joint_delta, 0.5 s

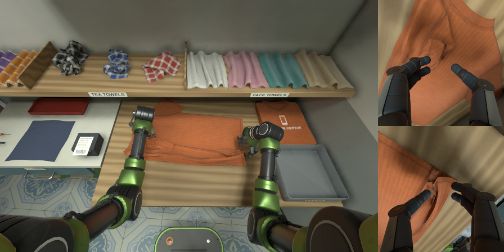R joints 15 6 97 27 -78 136, 533 -293 90, -8 0 -100, -86 -51 7, 40, tips 0 -29 146, 12 28 147, -12 28 147. L joints -4 17 84 -18 -65 -151, 637 214 104, 0 0 -100, 92 39 0, 40, tips 0 29 145, 12 -28 146, -12 -28 146. Torso joints 706. Base. Head 0 54. Camera 107 -1 901, 58 0 -82, 0 -100 0

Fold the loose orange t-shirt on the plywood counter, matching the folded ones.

R497523452591423288501t500499500i500500500m500500500 L500500500500500500499t500500500i500500500m500500500 B500500500 E500500
